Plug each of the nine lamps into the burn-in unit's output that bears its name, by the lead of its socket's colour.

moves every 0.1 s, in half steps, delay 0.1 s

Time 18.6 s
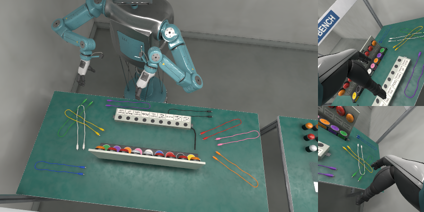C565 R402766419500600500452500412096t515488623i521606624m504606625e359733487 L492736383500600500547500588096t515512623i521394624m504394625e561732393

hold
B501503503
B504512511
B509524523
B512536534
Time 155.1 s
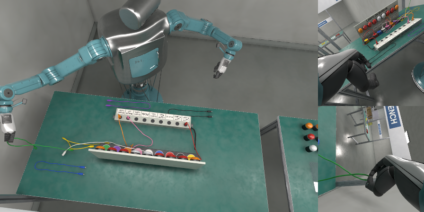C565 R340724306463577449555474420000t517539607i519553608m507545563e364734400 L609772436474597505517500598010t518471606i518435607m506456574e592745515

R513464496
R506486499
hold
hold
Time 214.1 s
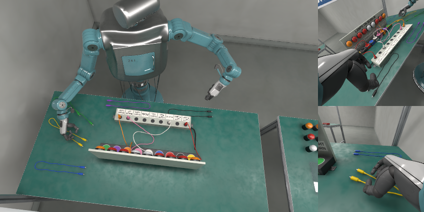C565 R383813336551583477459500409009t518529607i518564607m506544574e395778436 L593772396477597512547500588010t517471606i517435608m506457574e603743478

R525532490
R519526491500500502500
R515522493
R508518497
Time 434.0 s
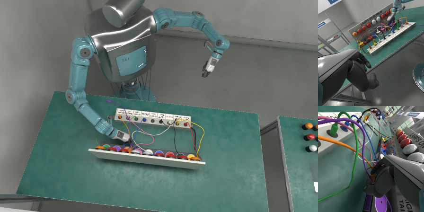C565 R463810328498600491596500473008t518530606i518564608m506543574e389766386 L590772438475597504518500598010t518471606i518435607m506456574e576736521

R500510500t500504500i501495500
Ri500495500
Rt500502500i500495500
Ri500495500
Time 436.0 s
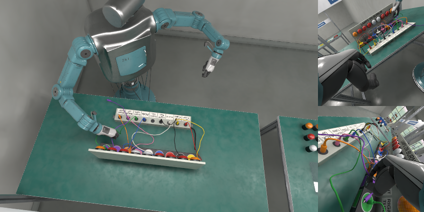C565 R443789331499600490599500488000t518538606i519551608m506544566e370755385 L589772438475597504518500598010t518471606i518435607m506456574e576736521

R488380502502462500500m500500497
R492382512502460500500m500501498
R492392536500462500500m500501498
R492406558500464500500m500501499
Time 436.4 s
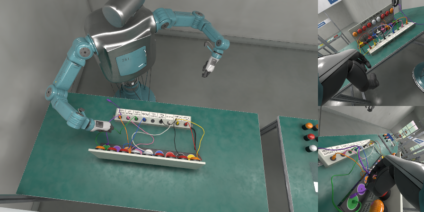C565 R441765334502600491599500516000t518538606i519551608m506544563e370744376 L590772438475597505518500598010t518471606i518435607m506456574e576736521

R489426569500470500500
R489444567502478500500
R493464554502486500500e490492504
R496478535
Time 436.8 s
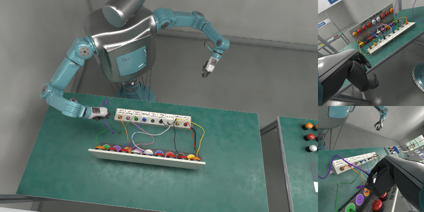C565 R439753347503600491595500532000t518538606i519551608m506545563e366740376 L590772438475597504518500598010t518471606i518435607m506456574e576736521

R497488521502498500500
R498494511
hold
hold
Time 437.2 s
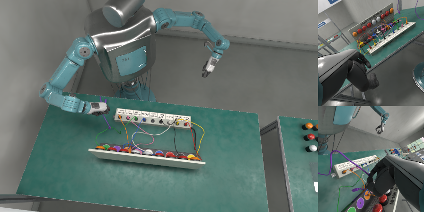C565 R438751350503600492594500533000t518538606i519551608m506545563e365740376 L590772438475597504518500598010t518471606i518435607m506456574e576736521

R502500500
hold
hold
hold
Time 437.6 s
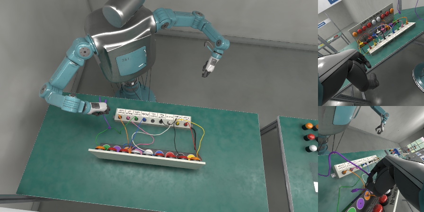C565 R439751350503600492594500533000t518538606i519551608m506545563e366740376 L590772438475597504518500598010t518471606i518435607m506456574e576736521

hold
hold
hold
hold
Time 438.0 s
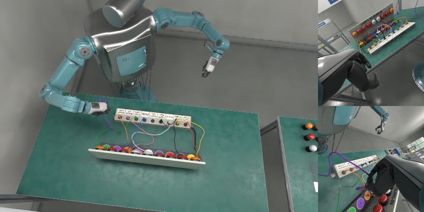C565 R439751350503600492594500533000t518538606i519551608m506545563e366740376 L590772438475597504518500598010t518471606i518435607m506456574e576736521

hold
hold
hold
hold
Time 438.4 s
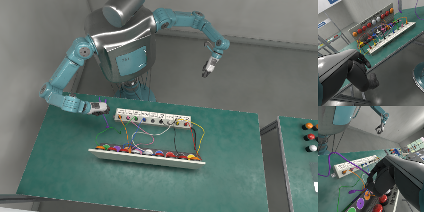C565 R439751350503600492594500533000t518538606i519551608m506545563e366740376 L590772438475597504518500598010t518471606i518435607m506456574e576736521

hold
R482502503
R463506506
R443512510500504500500
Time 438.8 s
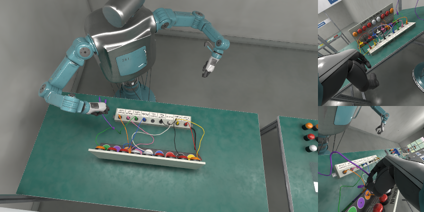C565 R435751351503600492594499533000t518538606i519551608m506545563e363739379 L590772438475597504518500598010t518471606i518435607m506456574e576736521

R427518510500508502500
R415526511500510502500e465534571
R408536510500512500500e479548577
R408550506500514500500e476536583
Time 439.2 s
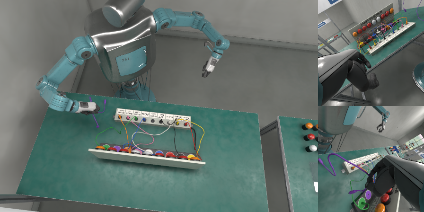C565 R418757353503600491596499526000t518538606i519551608m506545563e355745393 L590772438475597504518500598010t518471606i518435607m506456574e576736521

R411560501500516502500e479528581
R417568500500516502500e481520576
R421572499500516502500e484514572
R419570502500516502500e491514566
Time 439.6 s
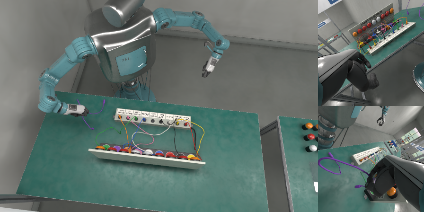C565 R401770353502600491599499515000t518538606i519551608m506545563e351750409 L590772438475597504518500598010t518471606i518435607m506456574e576736521

R417568504500516502500
R418568506500516502500
R418566506500516502500
R418568508500516502500
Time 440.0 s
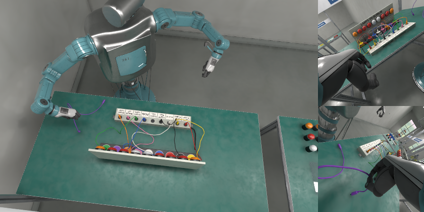C565 R383784354501600491600499504000t518538606i519551608m506545563e352754421 L590772438475597504518500598010t518471606i518435607m506456574e576736521

R420570508500516502500
R424572507500514502500
R426572507498512502500
R432574507498510502500
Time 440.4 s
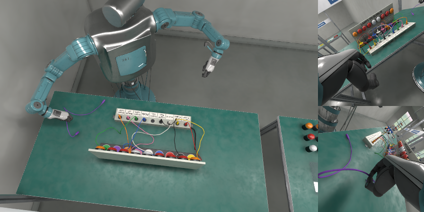C565 R367799355500600491600500494000t518538606i519551608m506545563e353756426 L590772438475597504518500598010t518471606i518435607m506456574e576736521

R438572506
R452566504500504500500
R464556502
R476546502
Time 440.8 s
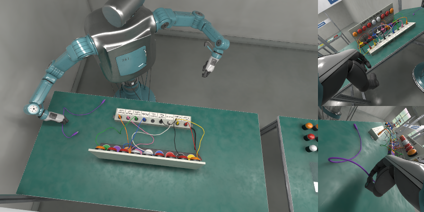C565 R356813357500600491600499490000t518538606i519551608m506545563e354757425 L590772438475597504518500598010t518471606i518435607m506456574e576736521

R484534501
R492518501
hold
R500500500
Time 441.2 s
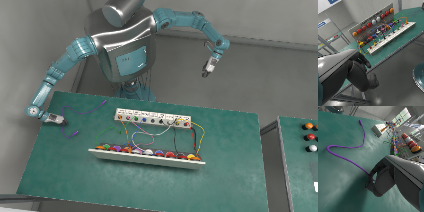C565 R354818357500600491600500490000t518538606i519551608m506545563e355757424 L590772438475597504518500598010t518471606i518435607m506456574e576736521

hold
hold
hold
Ri501494497
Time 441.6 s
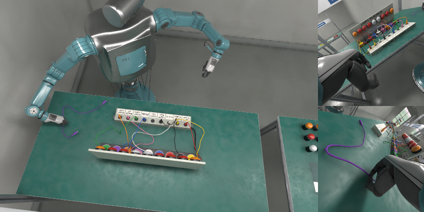C565 R354818357499600491600500490000t518538606i519551608m506545563e355757424 L590772438475597505518500598010t518471606i518435607m506456574e576736521

Rt499500501i500501500m500500502
Rt498486506i497517505m500498504
Rt496477507i496530506m500499509
Rt496476505i496529505m500499506
Ri498517502m500500506
